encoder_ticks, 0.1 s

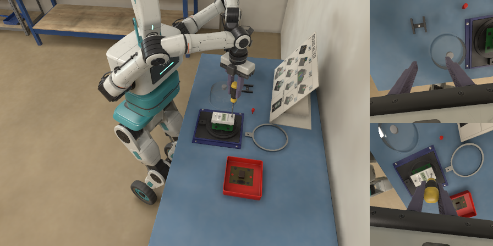R joints 138 -9 -128 62 -27 85 148, 465 44 237, 0 1 -100, 99 -15 0, 29. L joints 125 67 -96 126 -63 102 -96, 320 270 181, 0 0 -100, 38 -92 0, 73. Torso joints 322. Base. Camera 829 -788 1057, -40 53 -75, 82 56 -5
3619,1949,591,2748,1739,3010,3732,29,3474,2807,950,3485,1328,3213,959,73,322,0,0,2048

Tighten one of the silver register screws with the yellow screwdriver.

3620,1946,585,2751,1743,3005,3757,0,3474,2806,950,3484,1328,3213,958,73,321,0,0,2048
